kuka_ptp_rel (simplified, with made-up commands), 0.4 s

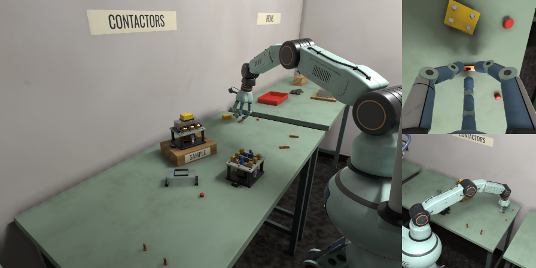R joints 34 61 48 12 55 83, 601 -382 36, 20 -1 -98, -52 -85 -9, 23, tips 0 -18 147, 16 9 146, -19 10 148. Torso joints 286. Base. Camera 3 807 512, 54 -74 -41, -81 -58 -3

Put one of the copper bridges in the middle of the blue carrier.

PTP_REL {A1 0.10, A2 -1.41, A3 -0.14, A4 -0.18, A5 1.55, A6 0.26}
GRIP(20.6)
SET_middle({middle_x 2.9, middle_y -0.9, middle_z -0.5})
